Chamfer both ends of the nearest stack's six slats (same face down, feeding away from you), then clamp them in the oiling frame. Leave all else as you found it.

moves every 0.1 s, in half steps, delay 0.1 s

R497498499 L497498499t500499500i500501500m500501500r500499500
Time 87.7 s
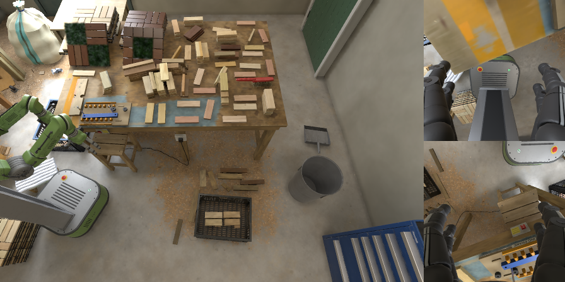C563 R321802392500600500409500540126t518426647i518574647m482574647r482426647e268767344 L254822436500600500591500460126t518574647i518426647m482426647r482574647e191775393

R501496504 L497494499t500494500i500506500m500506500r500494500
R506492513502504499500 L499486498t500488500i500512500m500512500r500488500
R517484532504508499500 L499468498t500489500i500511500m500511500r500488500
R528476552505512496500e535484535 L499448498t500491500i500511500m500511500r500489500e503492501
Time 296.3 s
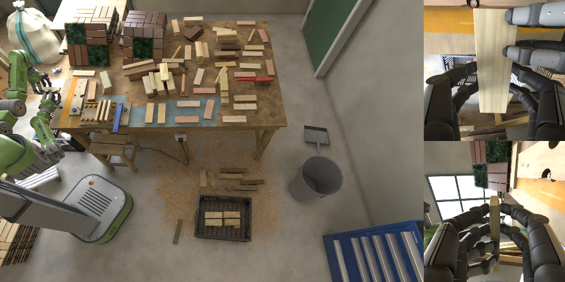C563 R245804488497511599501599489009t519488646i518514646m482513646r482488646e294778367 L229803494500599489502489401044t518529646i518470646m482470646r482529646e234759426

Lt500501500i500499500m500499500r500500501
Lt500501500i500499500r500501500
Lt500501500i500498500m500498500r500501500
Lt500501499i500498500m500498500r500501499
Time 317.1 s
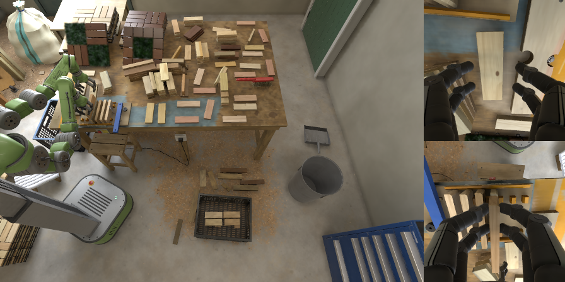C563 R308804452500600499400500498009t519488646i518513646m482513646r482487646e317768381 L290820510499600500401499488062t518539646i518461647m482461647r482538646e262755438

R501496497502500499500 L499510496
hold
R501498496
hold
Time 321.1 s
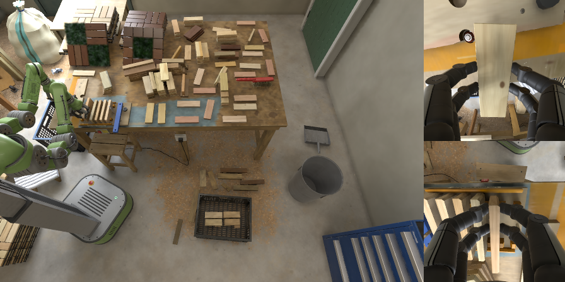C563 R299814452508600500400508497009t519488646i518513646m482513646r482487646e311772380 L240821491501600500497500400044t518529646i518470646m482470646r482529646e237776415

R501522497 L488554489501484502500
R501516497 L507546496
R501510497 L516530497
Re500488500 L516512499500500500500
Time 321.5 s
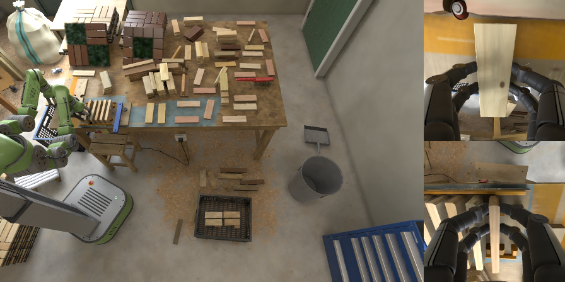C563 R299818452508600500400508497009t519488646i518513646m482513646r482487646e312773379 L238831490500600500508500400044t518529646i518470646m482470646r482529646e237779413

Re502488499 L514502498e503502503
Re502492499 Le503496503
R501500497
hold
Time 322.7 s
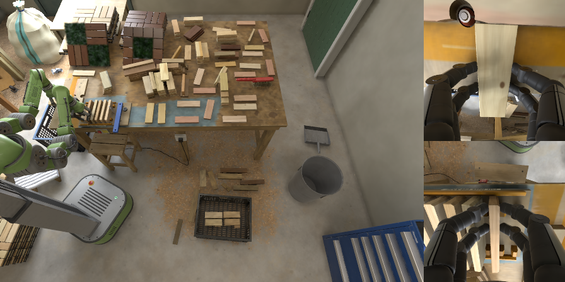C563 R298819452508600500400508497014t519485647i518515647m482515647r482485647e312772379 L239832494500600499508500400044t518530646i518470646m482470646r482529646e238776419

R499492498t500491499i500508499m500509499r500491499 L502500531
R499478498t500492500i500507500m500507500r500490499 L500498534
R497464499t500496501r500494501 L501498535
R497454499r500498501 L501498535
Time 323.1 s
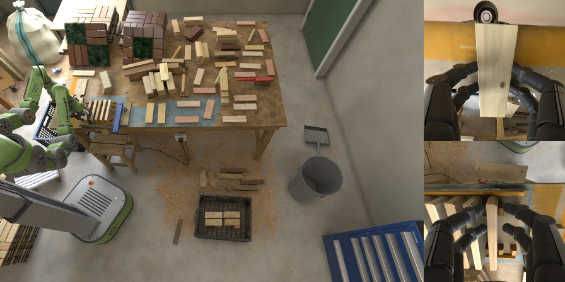C563 R298817452508600500400508497028t519477646i518522646m482522646r482478646e312772379 L239832500500600499508499400043t518530646i518471646m482470646r482530646e238774423

R497454499 L500498534
R499466498r500501500 L500498532i500537485
R499480498 L497496530
R500490500 L488488521
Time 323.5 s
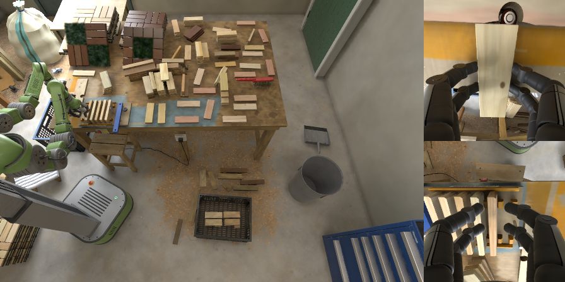C563 R298808452508600500400508497031t519476647i518523646m482523646r482476647e311768380 L238832507500600499508499400044t518530646i518471646m482470646r482530646e237768431

L475478506502500499500
L469468489502510499500
L470466478502526499500
L481474475500556500500
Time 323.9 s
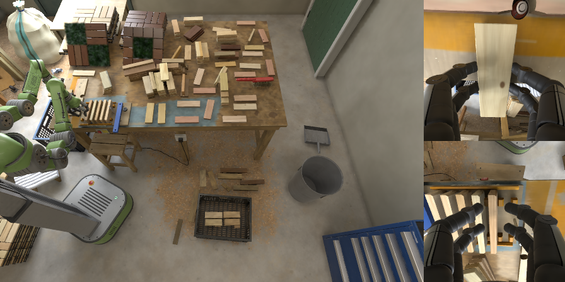C563 R298807452508600500400508497031t519476647i518523646m482523646r482476647e311768381 L234828509500600500505500400044t518530645i518470646m482470646r482529646e236768431

L492484475501584502500
L499494477499600503500
L501498479498608501500
L501498477498612501500
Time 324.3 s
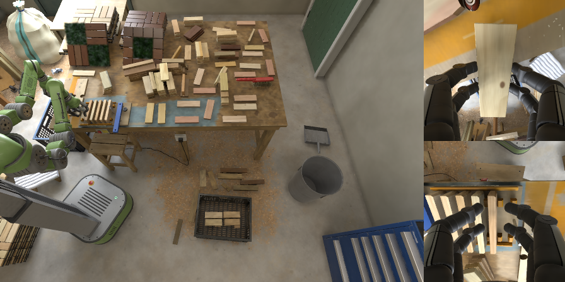C563 R297807452508600500400508497031t519476647i518523646m482523646r482476647e311768381 L231825504500600500455500411044t518530645i518470646m482470646r482529646e235770427

L501496477500612500500
R501498496 L503496476500612500500
L503496476500614500500
L503498476500612500500
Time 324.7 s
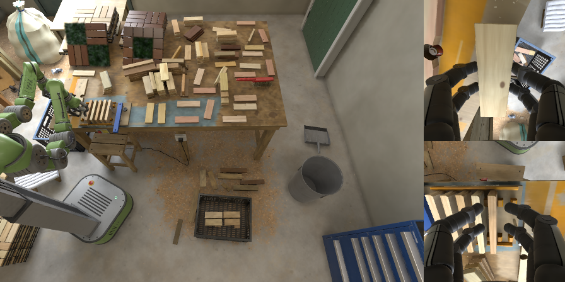C563 R297807452508600500400508497031t519476647i518523646m482523646r482476647e311768381 L232825500500600500404500471044t518530645i518470646m482470646r482529646e235770423

L503498476500612500500
L503498478500612500500
L503498478500612500500
L501498477500612500500
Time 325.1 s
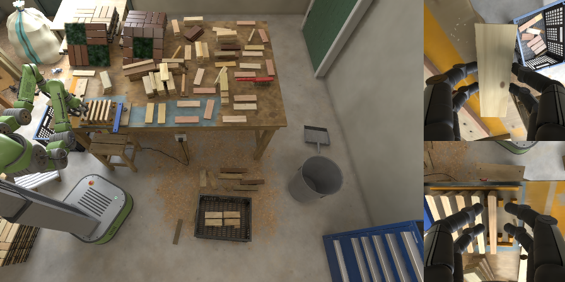C563 R298807452508600500400508497031t519476647i518523646m482523646r482476647e311768381 L232825495500600500418500557044t518530645i518470646m482470646r482529646e235770418

L501498477500610500500
L503506478500596500500
L508518480500576500500
L512530486501546502500
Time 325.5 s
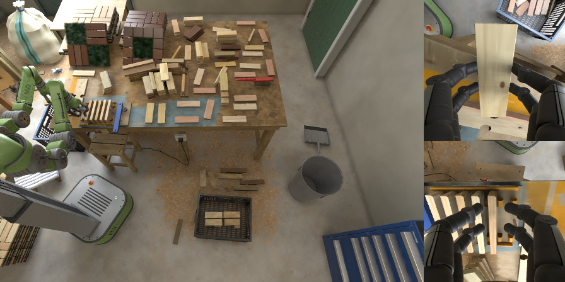C563 R297807452508600500400508497031t519476647i518523646m482523646r482476647e311768381 L233826491500600500476500597044t518530645i518470646m482470646r482529646e235771414

L514532491501522502500
L515522495500506500500
L515508501
L512498511
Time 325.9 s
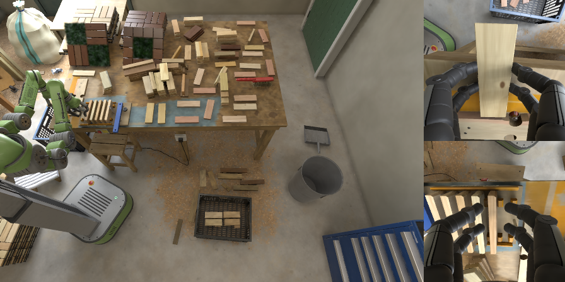C563 R298807452508600500400508497031t519476647i518523646m482523646r482476647e311768381 L235832490500600500491500600044t518530645i518470646m482470646r482529646e236772413

L505498522
L501498529
R502498499500496500500t500502500i500499500m500499500r500502500 L500500534
R502494499503480495500t500504499i500495499m500496499r500506499 L502498533
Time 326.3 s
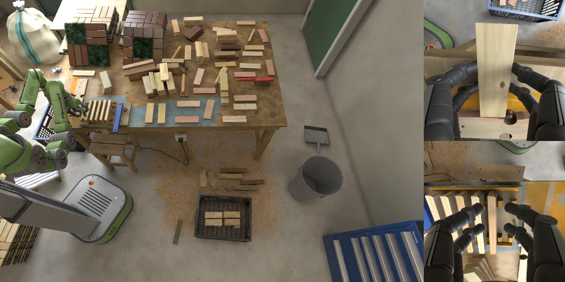C563 R297807452508600500400508497031t519476647i518523646m482523646r482476647e311768381 L236832494500600500492500600044t518530645i518470646m482470646r482529646e237771417

R501488497507460489500t500501500i500499500m500499500r500502500 L502498531
R499484496515438487500 L500498534
R499480496518422486500 L501498535
R501478497523412486500 L501498535
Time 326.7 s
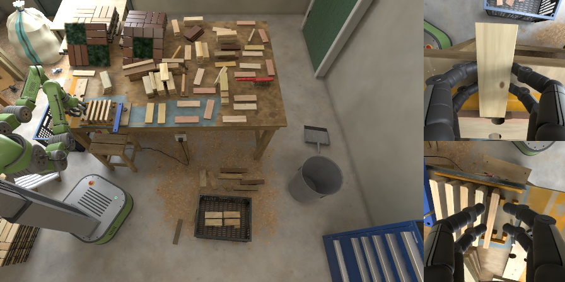C563 R297805452513599508405515472027t519478647i518521646m482521646r482479646e310769377 L235832500500600500492500600044t518529645i518470646m482469646r482529645e236768423

R500476500525410487500 L500498534
R494480502529416486500e509522470 L500498534e499472534
R483486506535424484500 L497494530e497472530
R460496513546436481500e509538425 L487480519e497486518
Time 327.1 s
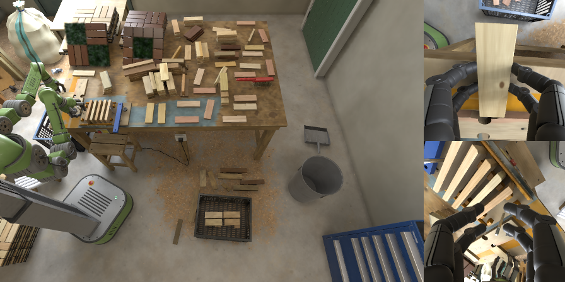C563 R297800453510594533441532426028t519478647i518522646m482522646r482479647e312776367 L235832507500600499492501600044t518529645i518470646m482469646r482529645e236764430

R439504520557450475500 L480460502e490490501
R420504526567462474500 L477434482500500500500e490484489
R408510528574472476500 L482422464496502499500e492476482
R405512531575476479500 L488416456492504501500e495472478
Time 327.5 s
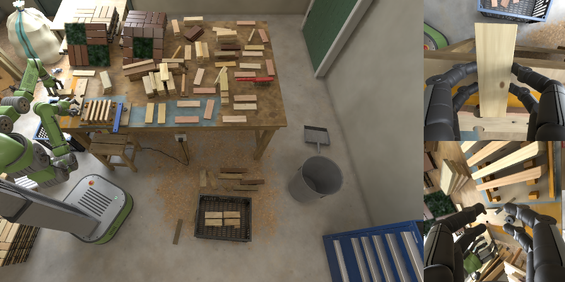C563 R286800459506574567479567429028t519478647i518522646m482522646r482478647e313784352 L232825508500600499492501600044t518529645i518470646m482470646r482529645e235761431

R406514535571478485500e500520475 L492420450489506499500e496470482
R407514537560482491500 L496430451487506500500
R408512539549488495500 L496438457489504499500
R409510538537492496500 L498456467491504499500
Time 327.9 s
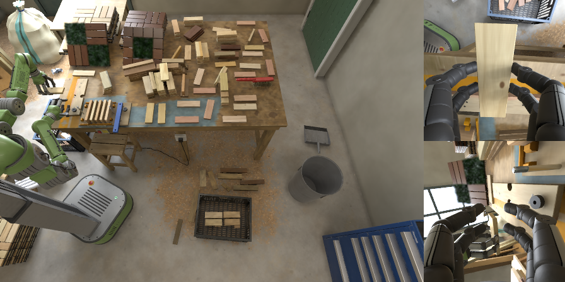C563 R266801467500534594497594466028t519478647i518522646m482522646r482478647e311788346 L230809499500600494495506600044t518529645i518470646m482470646r482529645e234755426

R416506538528496497500 L497470478494502500500
R432504537520498498500 L500486487
R452502533513498500500
R474500523506500500500
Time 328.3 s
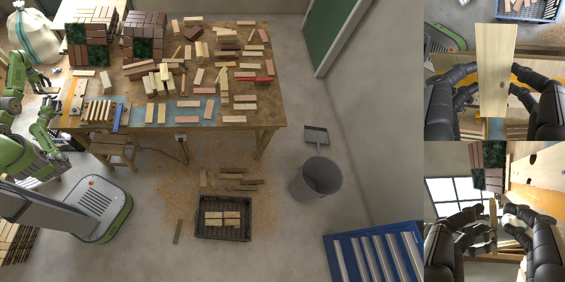C563 R248803476498512599501599488028t519478647i518522646m482522646r482478647e299784357 L229803494500600490497510599044t518529645i518470646m482470646r482529645e234751424

R490498514 Lt500474491i500539484
R497498505
hold
hold
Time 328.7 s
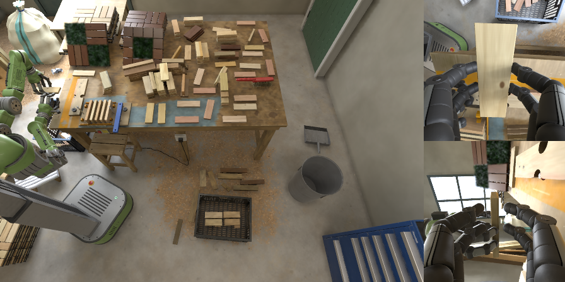C563 R245803479498510599501599490028t519478647i518522646m482522646r482478647e297782360 L229803494500599490497510599044t518529645i518470646m482470646r482529645e234751424

hold
R501498504
R501498510
R501500521
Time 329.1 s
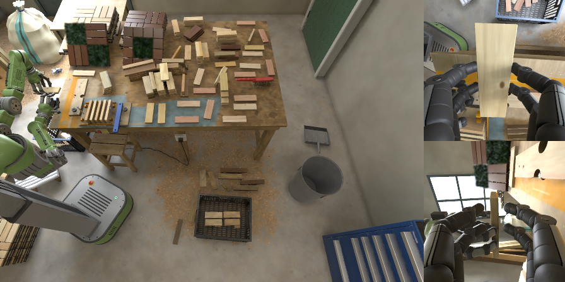C563 R245803480498510599500599490028t519478647i518522646m482522646r482478647e296782361 L229803494500599490497510599044t518529645i518470646m482470646r482529645e234751424

R501504529
R500502532
R499502530t500503500i500498500m500498500r500503500
R500500519t500505500i500496500m500496500r500505500
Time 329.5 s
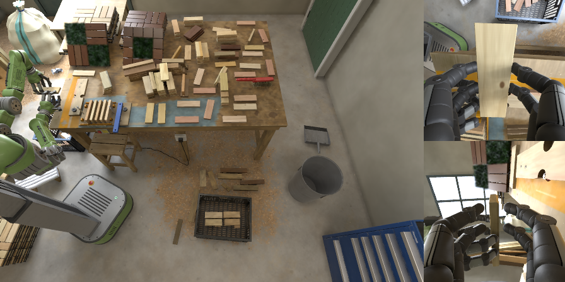C563 R245804486498510599500599490028t519478647i518522646m482522646r482478647e294778366 L229803494500599490497510599044t518529645i518470646m482470646r482529645e234751424

Rt500505500r500505500
R501498497t500505500i500496500m500496500r500505500
Rt500505500i500496500m500496500r500505500
Rt500505500i500496500m500496500r500505500
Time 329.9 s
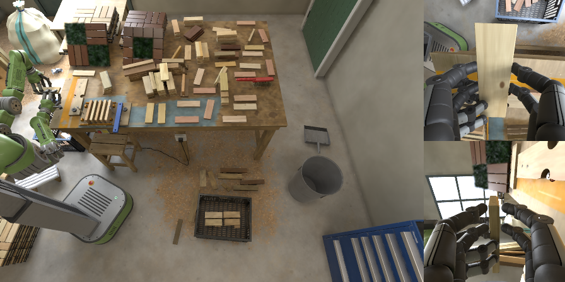C563 R245804488498511599500599489017t519484647i518518646m482517646r482484647e293777367 L229803494500599490497510599044t518529645i518470646m482470646r482529645e234751424

Rt500505500i500496500m500496500r500505500 Lt500480494i500530489m500530489r500471490
Rt500501499i500499500m500499500r500502499 Lt500493499i500511498m500511498r500490498
Rt500511495i500485494m500485494r500516493 L499496498500502500500t500501500i500500501m500499500r500500501
Rt500521489i500471485m500471485r500529484 Lt500501500i500499500r500501500
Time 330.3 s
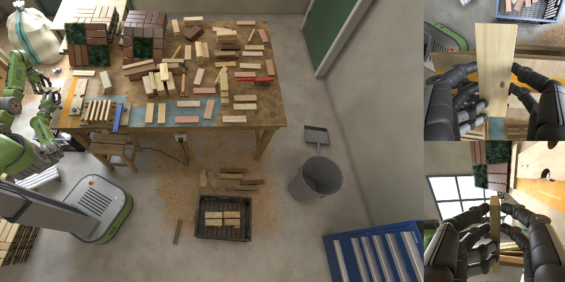C563 R245804488498511599500599489013t519487647i518516647m482516647r482486647e293777367 L229803494500599490497510599044t518530646i518470646m482470646r482530646e234751424

Rt500527484i500462476m500462476r500538475 Lt500501500i500499500m500499500r500501500
R501498497t500526485i500463477m500463477r500536476 Lt500502500i500499500m500499500r500501500
Rr500536477 Lt500506500i500495500m500495500r500506500
Lt500507500i500493500m500493500r500507500
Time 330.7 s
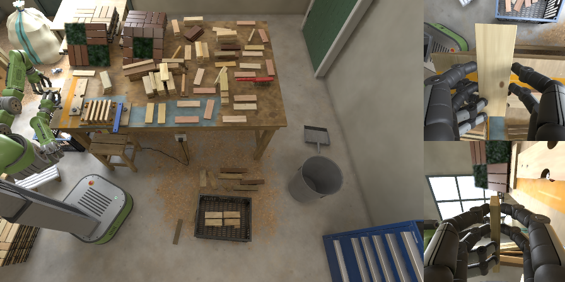C563 R245804488498511599500599489009t519489646i518514646m482514646r482489646e293777367 L229803494500599490498510599049t518532646i518467647m482467646r482532646e234751424

Lm500495500
Lt500502501i500497500
hold
hold
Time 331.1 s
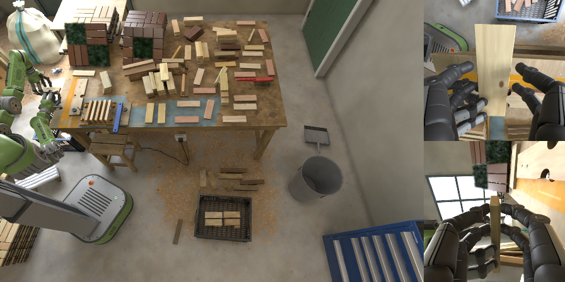C563 R245804488498511599501599489009t519489646i518514646m482514646r482489646e293777367 L229802494500599490498510599062t518539646i518461647m482461646r482538646e234751424

L501492497
R506494494499500503500 L503476501
R518492490493500504500 L501460508
R541486478485502505500 L500458519
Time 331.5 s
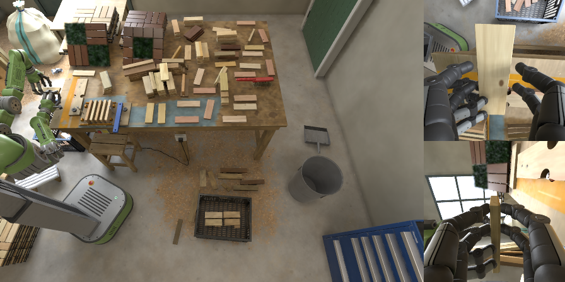C563 R245804488498511599500599489009t519489646i518514646m482514646r482489646e293777367 L229801494500599490498510599062t518539647i518461647m482461646r482538646e234750424

R563478467475504508500 L501468527
R579472457468504511500 L501482523
R586468453465506514500 L501492510
R584470449458510520500 L501496502
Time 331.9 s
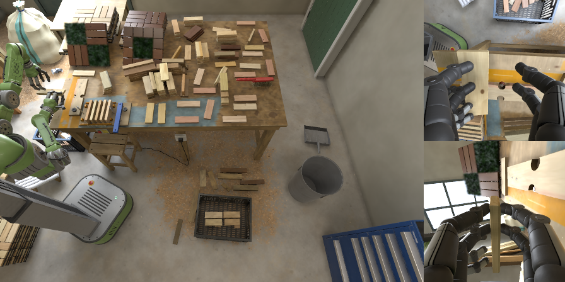C563 R259800481499530595493595470009t519489646i518514646m482514646r482489646e305784357 L229795500500599489498511599062t518539647i518461647m482461646r482538646e234744430

R578470449454518526500
R569472448451530537500
R563474448448540547500
R557476450447550551500
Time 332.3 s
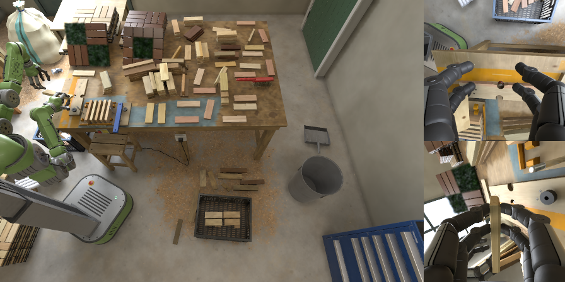C563 R274795470502559581468577444009t519489646i518514646m482514646r482489646e309782356 L229794500500599490498510599062t518539647i518461647m482461646r482538646e234744430

R555480448449558548500
R553486449449564544500
R551490452449566538500
R549492457451566535500
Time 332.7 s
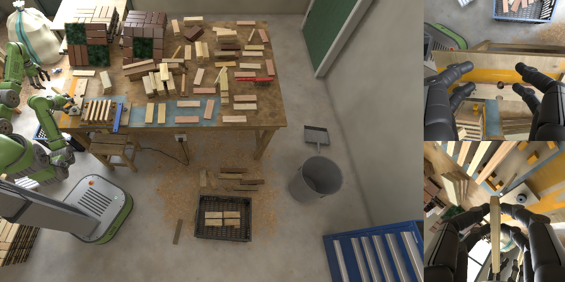C563 R284793461504582557430543443009t519489646i518514646m482514646r482489646e309778362 L229794500500599490498510599062t518539647i518461647m482461646r482538646e234744430

R546496462454566532500
R537502473458564526500
R529508486463560521500
R520520496466548513500
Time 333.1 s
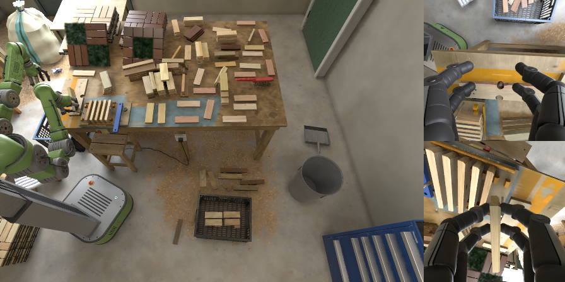C563 R293793452502596527405510472009t519489646i518514646m482514646r482489646e311770371 L229794500500599490498510599062t518539647i518461647m482461646r482538646e234745430

R515530499473534507500
R508538499478520503500e504480524 Le501502502
R508538499484508501500e504484518 Le501504502
R506530498489502499500e502492514
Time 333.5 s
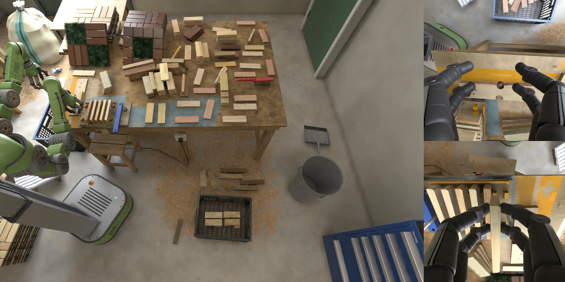C563 R295799452500600506400500497009t519489646i518514646m482514646r482489646e312765378 L229794500500599490498510599062t518539647i518461647m482461646r482538646e234745430

R503518497494500500500t500524486m500463477r500535478e501502510
R501506497e500502506
Re501500502
hold
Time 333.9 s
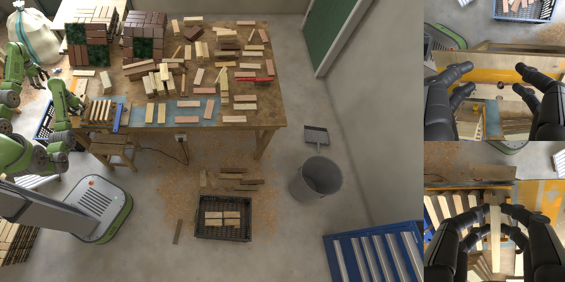C563 R296804452500600500400500498009t519489646i518514646m482514646r482489646e312764380 L229794500500599490498510599062t518539647i518461647m482461646r482538646e234745430

hold
hold
R499498496502500499500
R494498496501500497500
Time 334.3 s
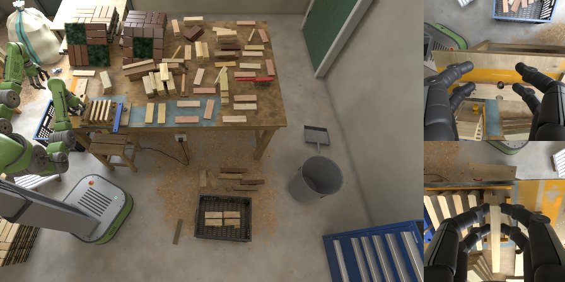C563 R296804452500600500400500498009t519489646i518514646m482514646r482489646e312764380 L229794500500599490498510599062t518539647i518461647m482461646r482538646e234745430

R488498496500500494500
R480502496499500492500
R477510495501498489500
R482522495
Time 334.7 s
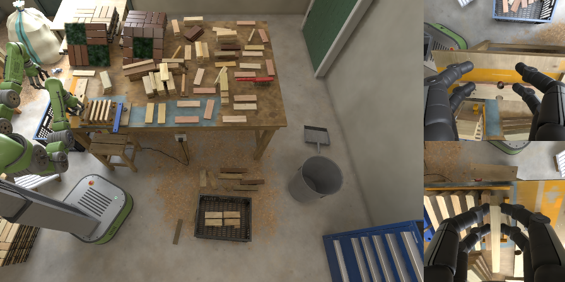C563 R294804452503600500400503498009t519489646i518514646m482514646r482489646e310764380 L229794500500599490498510599062t518539647i518461647m482461646r482538646e234745430

R490532495501500496500e492524502
R497534497e496524501
R499532496
R499524498
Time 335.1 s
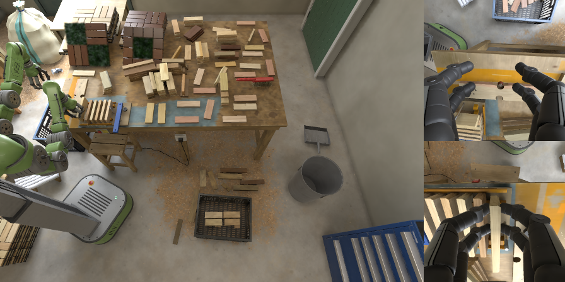C563 R291811451508600500400508497009t519489646i518514646m482514646r482489646e308768379 L229795500500599490498510599062t518539647i518461647m482461646r482538646e234746430

R501522496
R501520497
R501520497
R501516497
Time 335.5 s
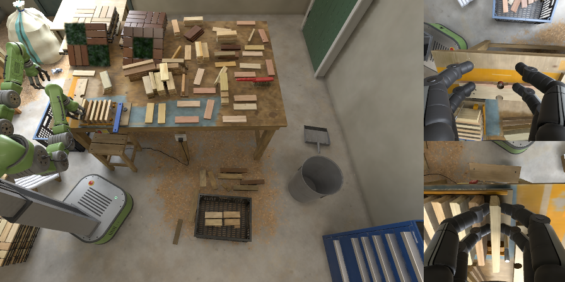C563 R291816451508600500400508497009t519489646i518514646m482514646r482489646e309769379 L229794500500599490498510599062t518539647i518461647m482461646r482538646e234746430

R501510497
hold
hold
hold
